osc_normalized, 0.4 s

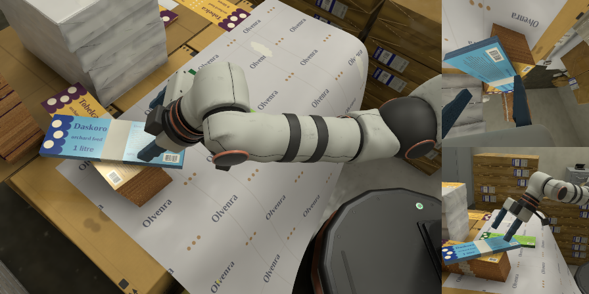R 638 -183 626, 56 -11 -82, 18 98 -1, 96. Camera 569 122 1137, -10 -51 -85, -99 10 5

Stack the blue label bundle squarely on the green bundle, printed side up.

[0.010, 0.013, 0.005, 0.002, -0.001, 0.010, -1.00]
